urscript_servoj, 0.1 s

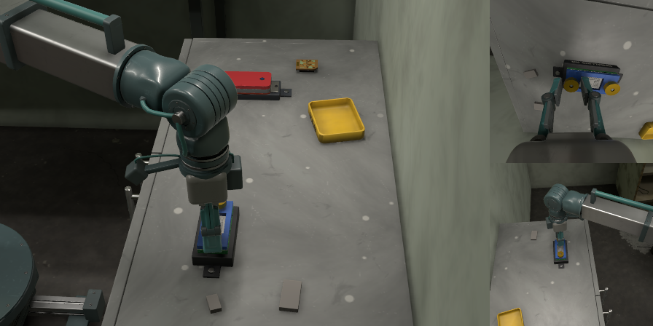R joints 39 89 178 178 0 -89 142, 687 -511 854, 0 0 -100, 1 100 0, 33. Torso joints 601. Base. Camera 697 -1208 1566, 4 76 -64, 100 -8 -3
servoj([0.6755, 1.5604, 0.178, 0.178, -0.0008, -1.5570, 2.4749])
rq_move(166)
set_torso([0.601])
set_base([0.000, 0.000, 0.0000])

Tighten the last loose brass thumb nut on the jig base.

servoj([0.6761, 1.5604, 0.178, 0.178, 0.0015, -1.5572, 1.7924])
set_base([0.000, 0.000, -0.0001])
